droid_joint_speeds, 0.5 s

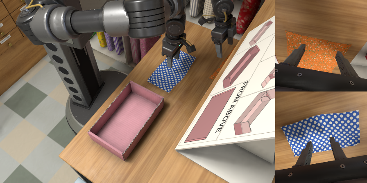R joints 108 0 -117 104 -59 11 26, 454 -22 59, 0 0 -100, -22 -98 0, 44. L joints 101 11 -112 80 -64 1 -36, 640 97 77, 26 -6 -97, 28 96 2, 78. Torso joints 627. Base. Camera 647 -710 887, -27 49 -83, 92 38 -8

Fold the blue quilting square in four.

[-0.12, -0.02, -0.07, -0.07, 0.03, -0.10, -0.05, 0.55, 0.00, 0.00, 0.00, 0.00, 0.00, 0.00, 0.00, 0.29, 0.000, 0.000, 0.000, 0.000]
